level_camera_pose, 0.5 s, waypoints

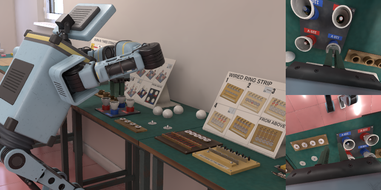R -138 472 1947, -1 100 0, -55 -1 84, 28. L -114 515 2152, 0 100 0, -54 0 84, 8. Base. Camera 603, 0 24 97, 100 -1 0
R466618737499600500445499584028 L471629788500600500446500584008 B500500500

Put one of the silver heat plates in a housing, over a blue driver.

L472631788500600500446500584000
